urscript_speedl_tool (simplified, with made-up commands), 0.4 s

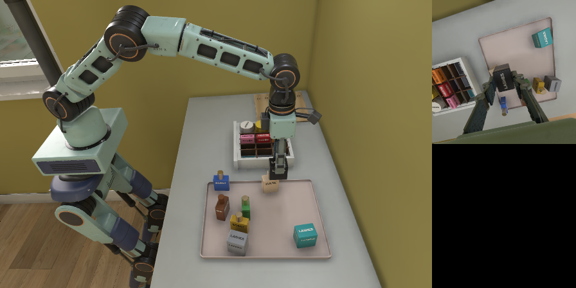R 124 594 593, 0 100 -1, -5 -1 -100, 39. Base. Camera 1589, -6 65 76, 100 10 0

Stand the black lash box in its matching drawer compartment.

speedl(in_tool([0.052, -0.254, 0.001, 0.00, 0.00, 0.00]), a=5)
rq_move(187)
set_base([0.000, 0.000, 0.000])
